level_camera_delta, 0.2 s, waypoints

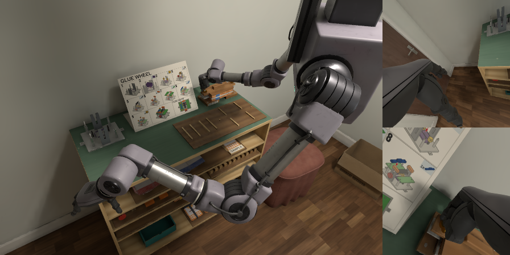R 80 867 1370, -1 100 -1, -53 0 85, 0, tips 21 44 80, 20 47 124, 5 43 75, -11 40 66, -27 38 60. L -273 696 436, 0 100 0, 97 0 -26, 96, tips 15 12 123, 26 -105 124, 5 -106 125, -16 -106 122, -40 -102 103. Base. Camera 954, 0 65 76, 100 -1 0

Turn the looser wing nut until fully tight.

R510499507501520499500t500500501i500505502m500500500r500500500l500500500 L502501502500500500500 B500500500
